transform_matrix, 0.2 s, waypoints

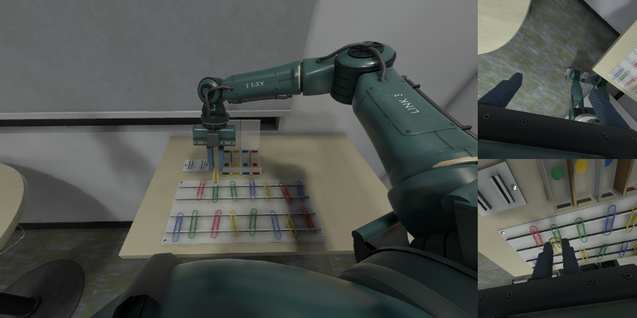R 454 -101 75, -31 15 -94, -39 -92 -2, 15. L 389 395 374, 0 0 -100, 0 -100 0, 110. Base. Head -22 44. Camera 105 -31 444, 67 -27 -69, -38 -93 0
right matrix: 0.867 -0.390 -0.308 0.454 -0.360 -0.920 0.152 -0.101 -0.343 -0.021 -0.939 0.075; gripper: 0.015
left matrix: 1.000 0.001 0.000 0.389 0.001 -1.000 -0.001 0.395 0.000 0.001 -1.000 0.374; gripper: 0.110
base: 0.000 0.000 0.000
head: -0.389 0.768

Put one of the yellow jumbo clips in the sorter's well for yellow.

right matrix: 0.909 -0.380 -0.173 0.463 -0.370 -0.925 0.085 -0.144 -0.192 -0.013 -0.981 0.082; gripper: 0.013
head: -0.386 0.767
